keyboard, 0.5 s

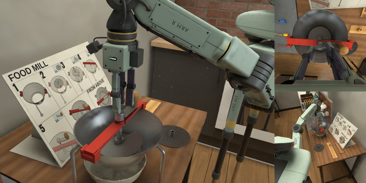R -28 267 490, 0 100 -2, 37 2 93, 35. Base. Camera 497, 2 44 90, 100 -4 0

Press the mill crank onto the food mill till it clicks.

> d98 r18 w5 z55
